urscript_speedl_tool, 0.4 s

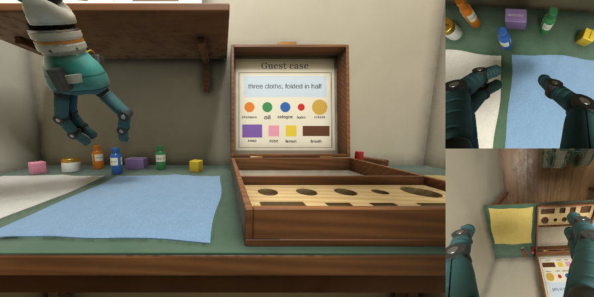R 420 -252 102, 0 100 0, -100 0 0, 126, tips 0 -75 146, 12 74 147, -12 74 147. L -234 16 360, 0 86 52, 100 0 0, 52, tips 0 35 145, 12 -33 146, -12 -33 146. Base. Head 0 7. Camera 119, 0 12 99, 100 0 0

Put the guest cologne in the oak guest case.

speedl(in_tool([0.000, 0.000, 0.000, 0.00, 0.00, 0.00]), a=5) # right
rq_move(0) # right
set_thumb([0.000, 0.000, 0.000]) # right
set_index([0.000, 0.000, 0.000]) # right
set_middle([0.000, 0.000, 0.000]) # right
speedl(in_tool([0.059, -0.072, 0.072, 0.00, 0.13, 0.00]), a=5) # left
rq_move(151) # left
set_thumb([0.000, 0.000, 0.000]) # left
set_index([0.000, 0.000, 0.000]) # left
set_middle([0.000, 0.000, 0.000]) # left
set_base([0.000, 0.000, 0.000])
set_head([0.00, 0.00])
